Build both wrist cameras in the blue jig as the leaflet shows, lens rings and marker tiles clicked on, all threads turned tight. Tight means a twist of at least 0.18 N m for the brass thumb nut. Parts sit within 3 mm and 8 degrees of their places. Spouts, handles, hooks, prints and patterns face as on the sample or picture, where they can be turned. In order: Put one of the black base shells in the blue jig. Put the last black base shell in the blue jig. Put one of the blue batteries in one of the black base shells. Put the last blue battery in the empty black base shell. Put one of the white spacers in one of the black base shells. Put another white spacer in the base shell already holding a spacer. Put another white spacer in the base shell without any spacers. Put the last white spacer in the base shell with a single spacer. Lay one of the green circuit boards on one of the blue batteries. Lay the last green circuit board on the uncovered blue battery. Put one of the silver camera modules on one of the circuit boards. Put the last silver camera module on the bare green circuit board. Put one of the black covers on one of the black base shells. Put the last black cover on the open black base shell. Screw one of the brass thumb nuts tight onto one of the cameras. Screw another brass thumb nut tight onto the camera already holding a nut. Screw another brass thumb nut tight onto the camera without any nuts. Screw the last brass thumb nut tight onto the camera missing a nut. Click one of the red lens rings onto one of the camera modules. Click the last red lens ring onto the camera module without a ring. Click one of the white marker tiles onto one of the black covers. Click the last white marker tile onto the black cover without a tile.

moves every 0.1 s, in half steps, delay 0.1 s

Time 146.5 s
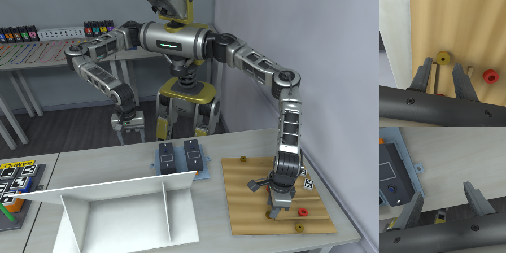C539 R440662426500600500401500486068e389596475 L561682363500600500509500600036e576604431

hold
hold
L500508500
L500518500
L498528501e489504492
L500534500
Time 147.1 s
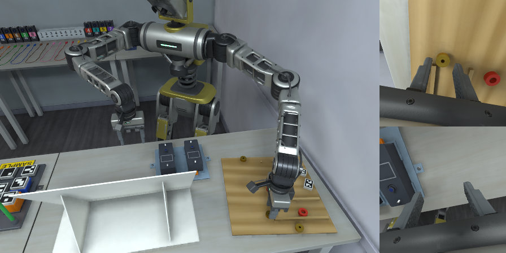C539 R440662426500600500401500486068e389596475 L561684363500600500509500600036e575604430

L499528498
L498520501
L500508500
L500502500500500500476
L500500500
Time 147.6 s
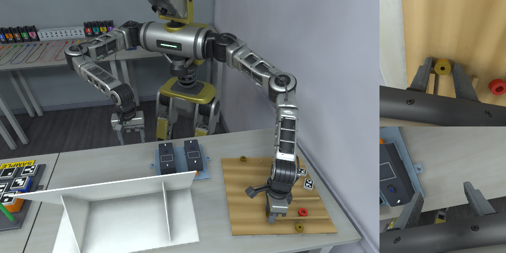C539 R440662426500600500401500486068e389596475 L561689363500600500509500600034e573606429

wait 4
L500498500
L500490500
L500480500
L496468504500496500500
L490458512500490500500
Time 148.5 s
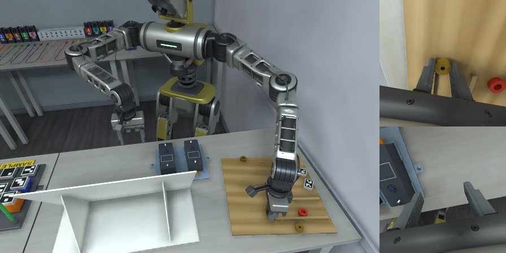C539 R440662426500600500401500486068e389596475 L561687364500600500509500600025e574605429

L477462530500474500500
L462470546500456500500
L445480565502438499500
L435484580503426501500
L428486588501418502500
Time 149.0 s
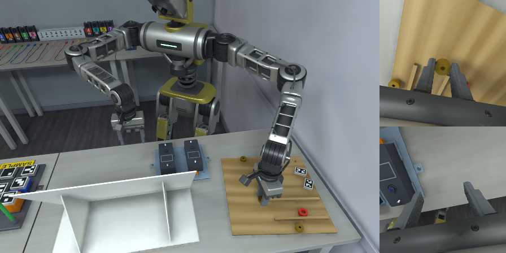C539 R440662426500600500401500486068e389596475 L553679373501600500478500598025e582600435

L425486591501416502500
L423488592501414502500
L422488595501412502500
L424488594501410502500e498494496
L425488591503412501500
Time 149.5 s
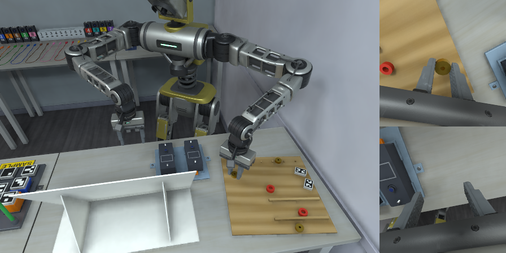C539 R440662426500600500401500486068e389596475 L533675398500600499416500554025e587599441

L425486591503414501500
L425488591501414502500
L427488590500414500500
L426488589501414502500
L430488584501420502500e445506456
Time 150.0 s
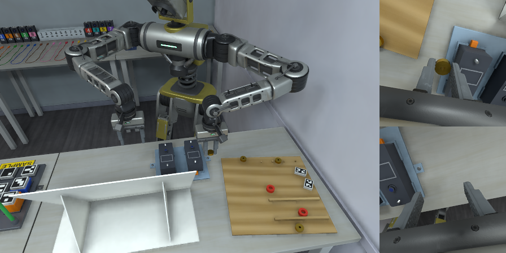C539 R440662426500600500401500486068e389596475 L513671422500600499403500477025e582600435

L437490576501426502500
L448496562500438500500
L460504549502452499500
L475510530503470501500
L489514514501486502500
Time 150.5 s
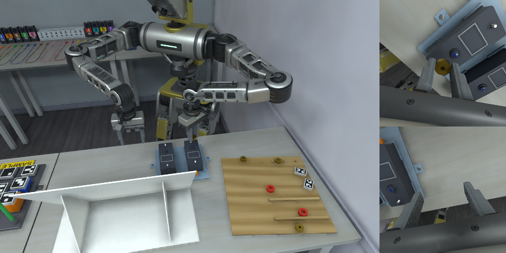C539 R440662426500600500401500486068e389596475 L497670441501600499433500426025e566603425

L496512504500494500500
L499506503500498500500
L500502500
hold
hold
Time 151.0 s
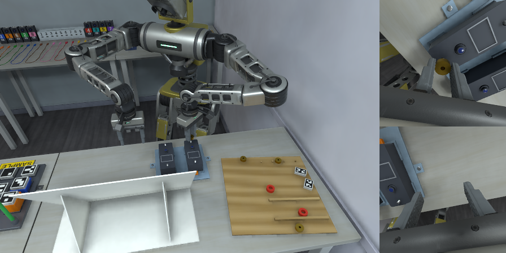C539 R440662426500600500401500486068e389596475 L496672443500600500439500421025e564605424

L500502500500496500500
L502504499500492500500
L502508499500492500500
L500510500
L500510500
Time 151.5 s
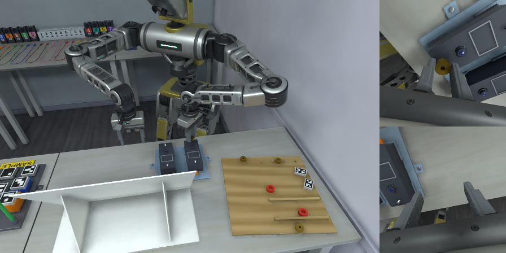C539 R440662426500600500401500486068e389596475 L496674443500600500442500418025e565606424

L500510500
L500510500
L500510500
L500508500500520500500
L499504498498550501500
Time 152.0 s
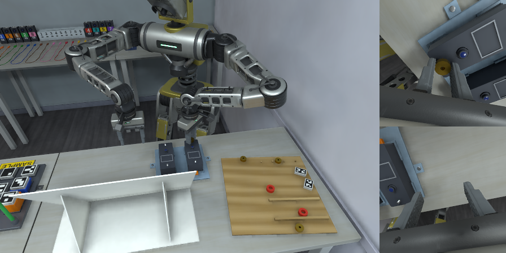C539 R440662426500600500401500486068e389596475 L496676443500600500441500419025e564607424

L499504498498580501500e494488496
L499504498500602500500
L500504500500614500500
L500504500498618501500e494486496
L500504500500618500500
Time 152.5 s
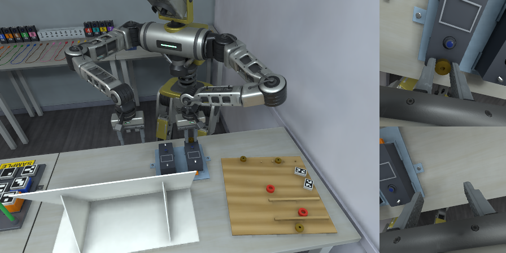C539 R440662426500600500401500486068e389596475 L496676443500600500400500490025e563604423

L500504500500618500500
L500504500500618500500e496484496
L500504500500620500500
L500504500500620500500
L500504500500618500500
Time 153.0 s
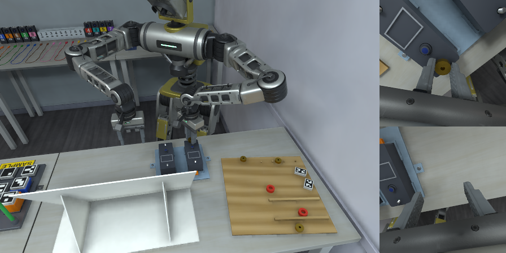C539 R440662426500600500401500486068e389596475 L496676443500600500445500584025e562600422

L500504500500618500500e491484496
L500504500500618500500
L500504500500618500500
L502504499500618500500e490482494
L502504499500618500500
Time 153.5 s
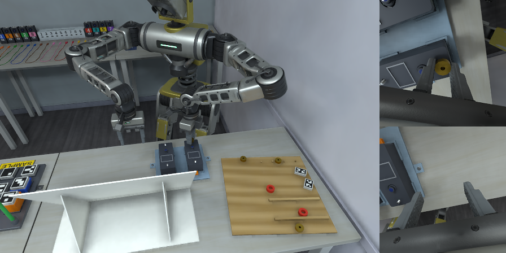C539 R440662426500600500401500486068e389596475 L496676443500600501548500588025e560596421

L500504500500618500500
L500504500500618500500
L500504500500620500500e487480496
L500504500500620500500
L500504500500618500500e495496498
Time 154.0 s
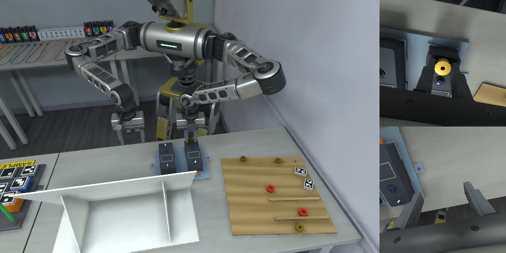C539 R440662426500600500401500486068e389596475 L496676443500600501600500497025e558591420

L500504500498618501500
L500504500498618501500
L500504500500618500500e504506500
L500504500500618500500
L502504499500606500500
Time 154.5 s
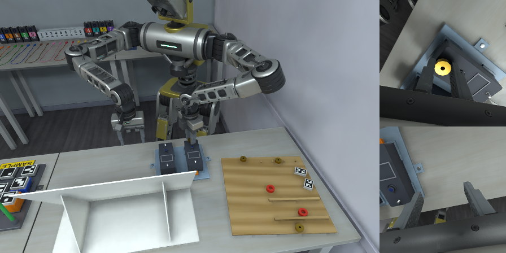C539 R440662426500600500401500486068e389596475 L496676443500600500544500410025e557590420

L500504500499590498500
L500504500499560498500
L502504499500528500500
hold
hold
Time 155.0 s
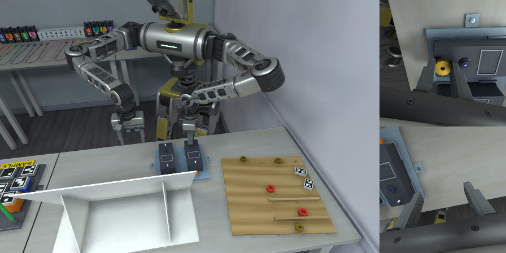C539 R440662426500600500401500486068e389596475 L496676443500600500489500401025e556589420

L500504500500500500510
L500504500500500500507
hold
hold
hold
L500498500500482500500
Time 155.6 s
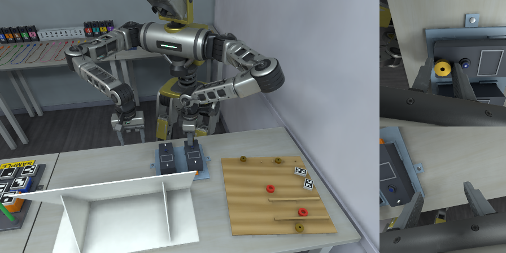C539 R440662426500600500401500486068e389596475 L496677443500600500489500401032e556589420

L500498500500456500500
L500498500500430500500
L500498500500408500500
L502498499500394500500
L500500500500390500500
